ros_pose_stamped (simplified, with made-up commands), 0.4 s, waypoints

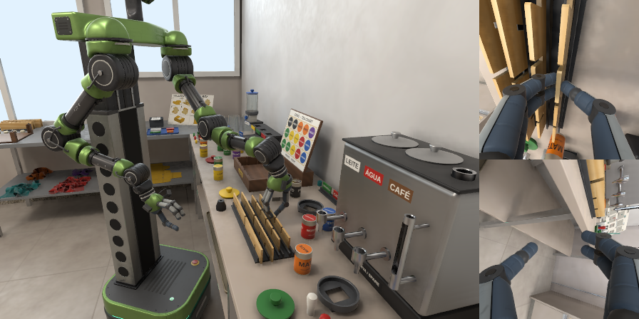R 284 -246 787, 88 -18 -43, 40 -21 89, 61, tips 0 -40 145, 12 39 146, -12 39 146. L 631 -163 835, -13 -20 -97, 86 47 -21, 2, tips 0 10 146, 12 -10 147, -12 -10 147. Base. Camera 762 -1048 1358, -26 90 -34, 96 28 0
right_pose: {position: {x: 0.2843, y: -0.2455, z: 0.7874}, orientation: {x: 0.688, y: 0.493, z: 0.364, w: 0.389}}
right_gripper: {position: 0.0613}
right_thumb: {thumb_x: 0.0000, thumb_y: -0.0395, thumb_z: 0.1452}
right_index: {index_x: 0.0115, index_y: 0.0389, index_z: 0.1464}
right_middle: {middle_x: -0.0115, middle_y: 0.0389, middle_z: 0.1464}
left_pose: {position: {x: 0.6309, y: -0.1629, z: 0.8346}, orientation: {x: -0.500, y: -0.858, z: 0.120, w: 0.008}}
left_gripper: {position: 0.0024}
left_thumb: {thumb_x: 0.0000, thumb_y: 0.0098, thumb_z: 0.1462}
left_index: {index_x: 0.0115, index_y: -0.0096, index_z: 0.1471}
left_middle: {middle_x: -0.0115, middle_y: -0.0097, middle_z: 0.1473}
base: {forward: 0.0000, left: 0.0000, turn_left: 0.000}

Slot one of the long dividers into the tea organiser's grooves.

right_pose: {position: {x: 0.2845, y: -0.2456, z: 0.7872}, orientation: {x: 0.688, y: 0.493, z: 0.364, w: 0.388}}
right_gripper: {position: 0.0615}
right_thumb: {thumb_x: 0.0000, thumb_y: -0.0402, thumb_z: 0.1451}
right_index: {index_x: 0.0115, index_y: 0.0393, index_z: 0.1464}
right_middle: {middle_x: -0.0115, middle_y: 0.0393, middle_z: 0.1464}
left_pose: {position: {x: 0.6308, y: -0.1629, z: 0.8423}, orientation: {x: -0.500, y: -0.858, z: 0.120, w: 0.008}}
left_gripper: {position: 0.0000}
left_thumb: {thumb_x: 0.0000, thumb_y: -0.0156, thumb_z: 0.1298}
left_index: {index_x: 0.0115, index_y: 0.0110, index_z: 0.1361}
left_middle: {middle_x: -0.0115, middle_y: 0.0108, middle_z: 0.1363}
base: {forward: 0.0001, left: 0.0000, turn_left: 0.000}
